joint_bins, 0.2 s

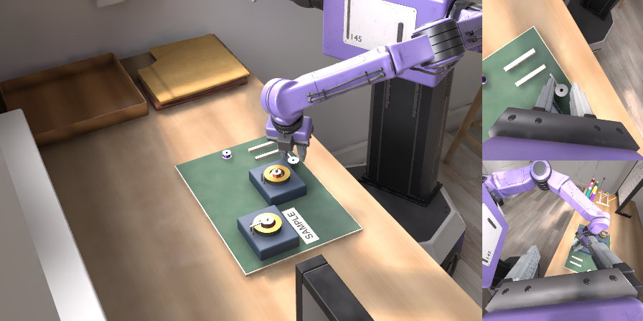R joints 153 77 66 119 130 76 -74, 384 -154 343, 18 84 -51, 95 -2 30, 94. L joints 112 5 56 61 112 102 -151, 527 8 42, -33 -11 -94, -33 95 0, 32. Torso joints 562. Camera 1571 716 1025, -60 -50 -62, -60 80 -6

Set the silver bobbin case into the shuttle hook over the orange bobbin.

128 128 128 128 128 128 128 255 127 128 128 128 128 127 128 86 128
